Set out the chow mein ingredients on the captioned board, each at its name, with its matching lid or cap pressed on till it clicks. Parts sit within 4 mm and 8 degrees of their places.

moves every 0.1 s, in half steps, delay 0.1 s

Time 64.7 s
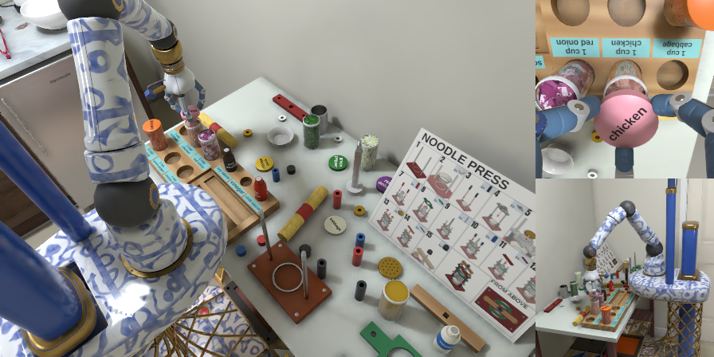C550 R421683473500600500484500599050t500468646i530517646m471516646e420569410

hold
hold
R498508502
R498516500
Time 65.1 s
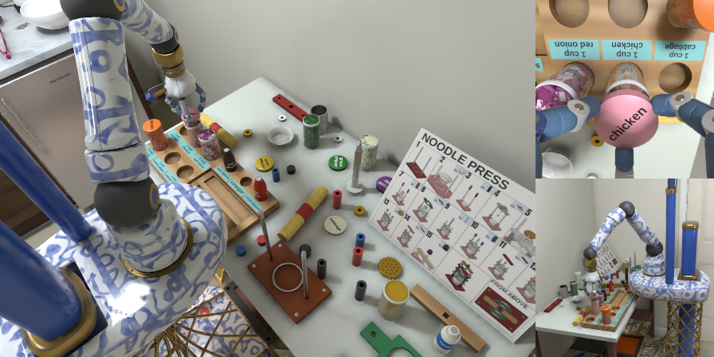C550 R421685472500600500484500599050t500468646i530517646m471516646e420569410

R498518500
R500516500t500519493m526487489
R500516500
R500518500
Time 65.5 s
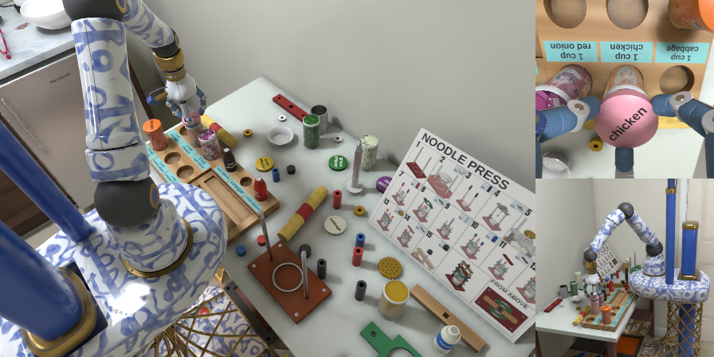C550 R420688472500600500484500599050t500468646i530517646m471516646e420571412

R500518500
R500518500
R500516500
R500516500
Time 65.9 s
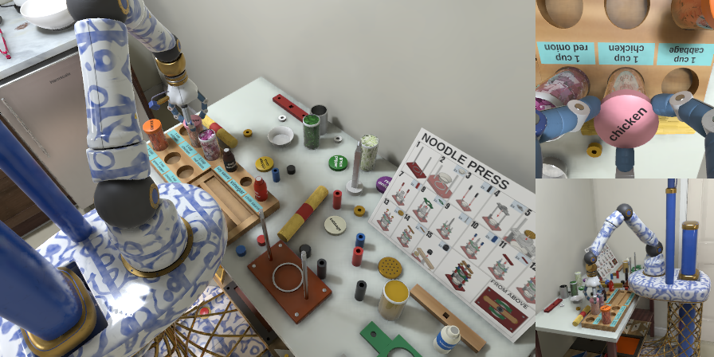C550 R420692473500600500484500599050t500468646i530516645m472517646e420572414

R500516500
hold
R500514500t500518493m525485489
hold
R500512500t500514495i481490493m519489492
R500506500t500505499i493496499m507496499
R500500500t500500501i500500501m500501500
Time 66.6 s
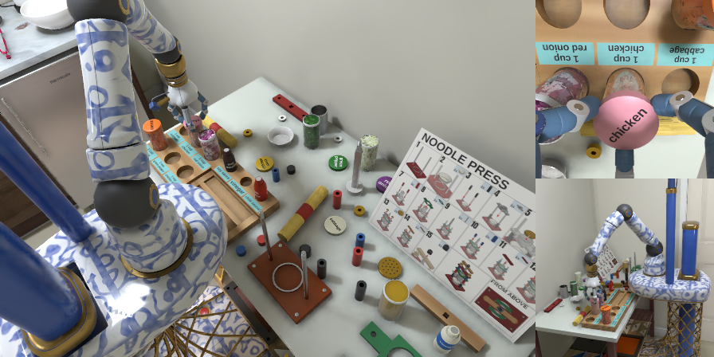C550 R420692473500600500484500599050t500468645i530516645m471516646e420573414

R500500498t500499500i501501500m499501500
R500496498t500499500i501501500m499501500
R505480497500502500500t500498500i502501500m499501500
R513462495500504500500t500494500i504502500m496502500
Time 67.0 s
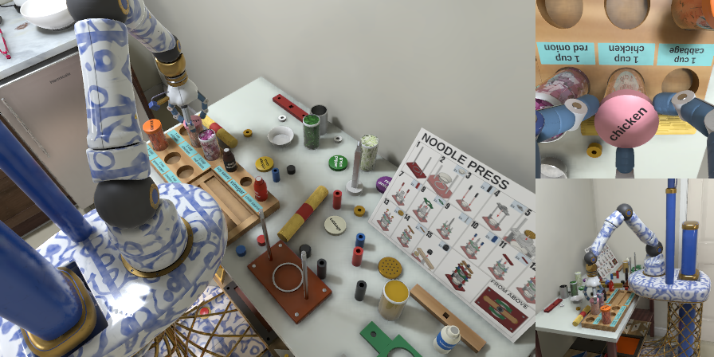C550 R420691472500600500484500599055t500466646i532518646m469518646e420572414

R538454483500506500500i504503500m495503500
R563462472500508500500t500495500i502502500m496502500
R583480464500510500500
R596500458500512500500t500502501i498499501m502498501
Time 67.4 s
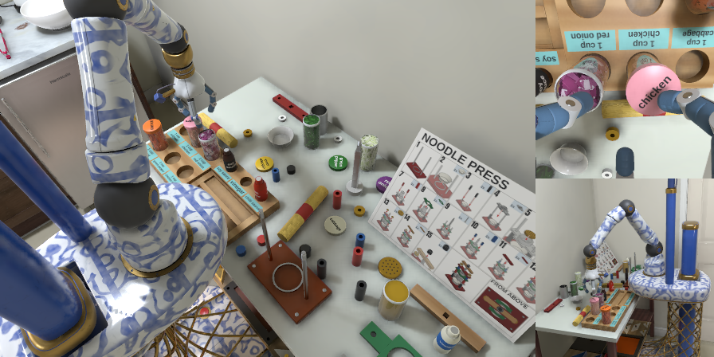C550 R430683468500600500489500599065t500460646i535520646m465520646e423567408

R603516458498514500500t500508501i493496501m507496501
R603524456498514500500t500511500i490494500m510494500
R601530455500512500500t500508500i493496500m507496500
R599532455500512500500t500506498i492496497m508495497
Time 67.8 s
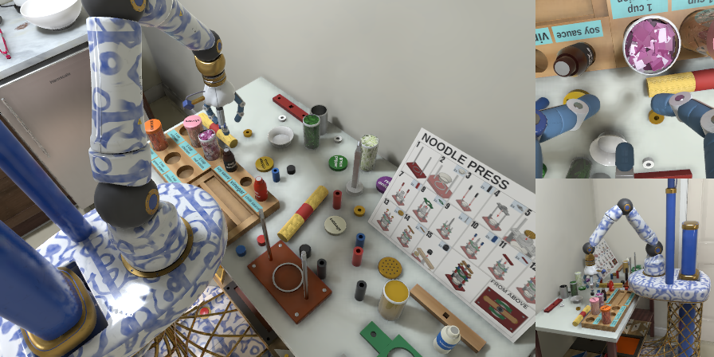C550 R452687460500600500498500600049t500468647i529516647m472516647e432566405

R601534457498514498500t500502500i498499500m502499500
R601536457498514498500t500503499i497498499m504498499
R596538458500512500500t500510497i489493496m511494496
R594540458500512500500t500499500i500500501m500500501
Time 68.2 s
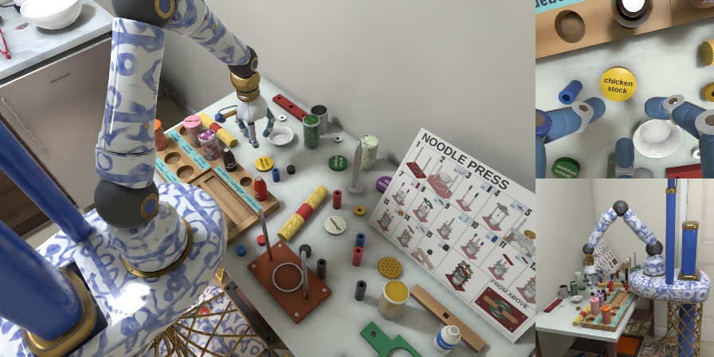C550 R473694451500600500508500600039t500473646i524514646m477513646e443569405

R592548462500512498500t500506499i492496498m508496498
R581554465500512498500t500496503i505503503m495503503e550538514
R558552475500508498500t500498501
R534546484500506498500
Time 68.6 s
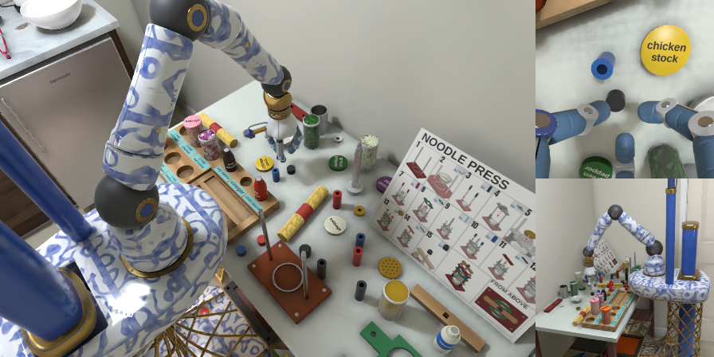C550 R491705443499600500517500599030t500476646i520512645m481511646e455576407

R513526495t500498500
hold
hold
hold
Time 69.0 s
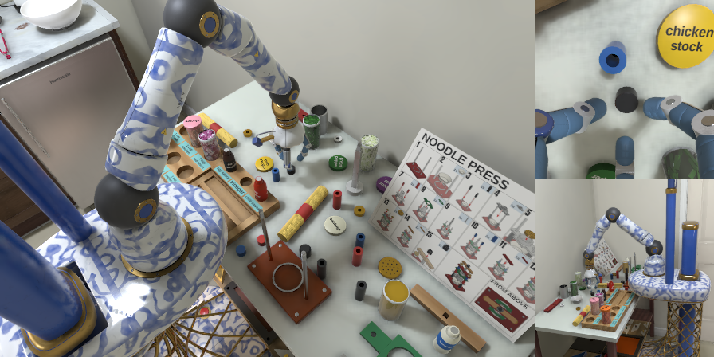C550 R494710442500600500519500598038t500473646i524514647m477513647e459581409

R500516502
R499530504
R500534502
R500532500
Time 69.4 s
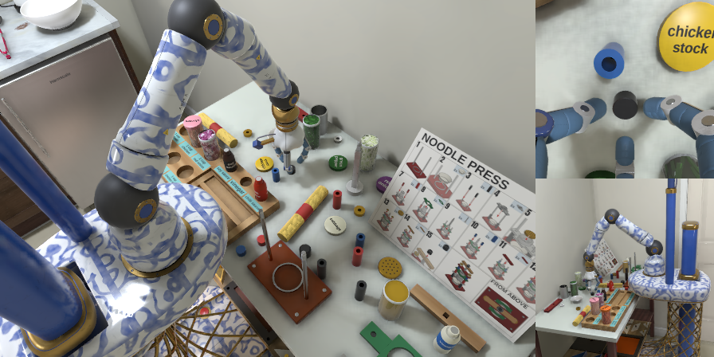C550 R493714443500600500519500598038t500473646i524514647m477513647e460583410

R500526500
R500524500t500502501i497498500m503498500
R500514500t500508501i492496500m508495500
R500506500t500512500i489494500m511493500
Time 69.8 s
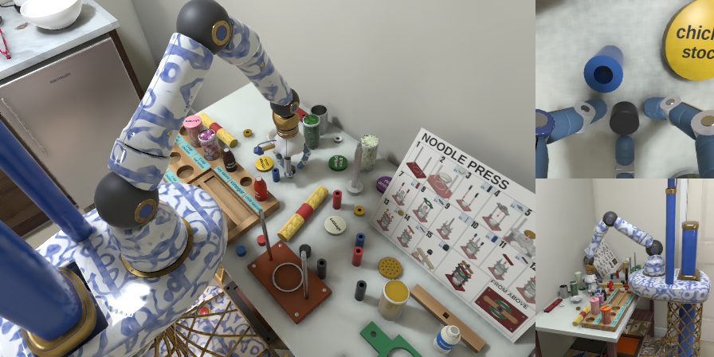C550 R493719443500600500519500598035t500474647i523513647m478513647e463587412

Rt500513500i489494500m511494500
Rt500507497i493496496m508496496
Rt500515492i481490489m518490488
Rt500523485i471484478m528483477
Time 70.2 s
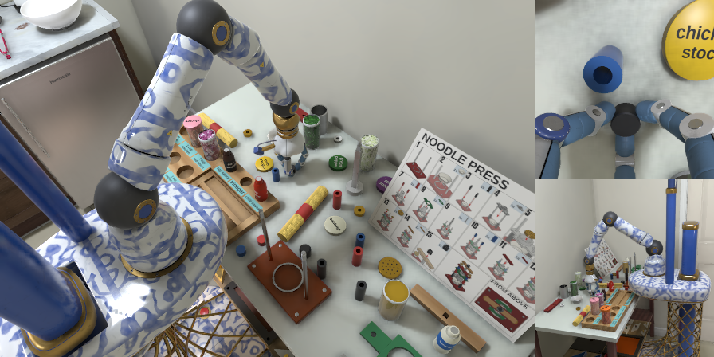C550 R493719443500600500519500598021t500482648i517510647m485509648e463587412

R500500500t500525485i470483477m530482477
R498482500t500524486m529483478
R496460499
R486434499i471483478
